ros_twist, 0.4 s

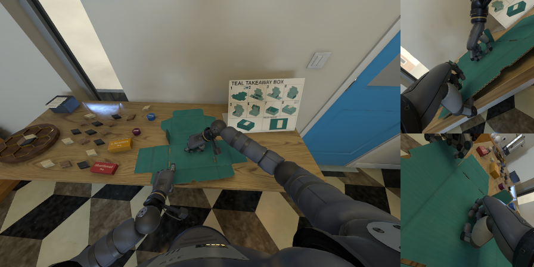R 532 -23 -5, 15 2 -99, 1 100 2, 6, tips 17 32 102, 18 63 103, 6 43 71, -10 41 63, -21 40 57. L 387 88 17, 47 -10 -88, -86 18 -48, 30, tips 17 -15 107, 16 -77 108, 6 -43 74, -10 -40 66, -22 -39 60. Base. Head -6 49. Camera 123 -8 615, 65 -7 -75, -11 -99 0

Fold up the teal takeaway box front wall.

right_twist: {linear: {x: 0.000, y: 0.000, z: 0.000}, angular: {x: 0.00, y: 0.00, z: 0.00}}
right_gripper: {position: 0.012}
right_thumb: {thumb_x: 0.000, thumb_y: 0.000, thumb_z: 0.000}
right_index: {index_x: 0.000, index_y: 0.000, index_z: 0.000}
right_middle: {middle_x: 0.000, middle_y: 0.000, middle_z: 0.000}
right_ring: {ring_x: 0.000, ring_y: 0.000, ring_z: 0.000}
right_little: {little_x: 0.000, little_y: 0.000, little_z: 0.000}
left_twist: {linear: {x: 0.094, y: 0.006, z: 0.102}, angular: {x: 0.04, y: 0.15, z: 0.16}}
left_gripper: {position: 0.027}
left_thumb: {thumb_x: -0.004, thumb_y: -0.004, thumb_z: -0.004}
left_index: {index_x: 0.000, index_y: 0.000, index_z: 0.000}
left_middle: {middle_x: 0.000, middle_y: 0.000, middle_z: 0.000}
left_ring: {ring_x: 0.000, ring_y: 0.000, ring_z: 0.000}
left_little: {little_x: 0.000, little_y: 0.000, little_z: 0.000}
cmd_vel: {linear: {x: 0.000, y: 0.000}, angular: {z: 0.000}}
head: {pan: 0.00, tilt: 0.00}
